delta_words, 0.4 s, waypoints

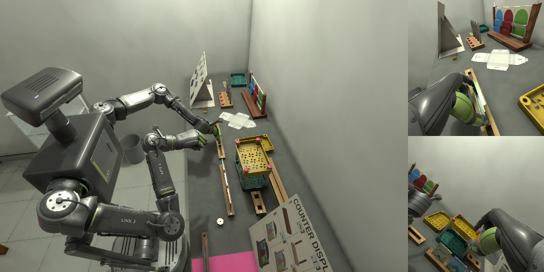R -65 640 608, 51 84 18, 79 -54 29, 13, tips 15 27 125, 15 67 126, 7 43 74, -10 40 66, -21 39 59. L 14 872 907, 41 91 3, 8 0 -100, 53, tips 15 0 125, 15 -93 126, 6 -44 65, -10 -41 58, -21 -39 53. Base. Camera 925, -6 69 72, 100 8 0

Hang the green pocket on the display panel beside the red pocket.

R right 0 close 1t500500500i500500500m500499499r500500500l501500499 L left 8 up 58 near 1 close 15t500491501i500509501m500499498r499499498l499497498 B500500500
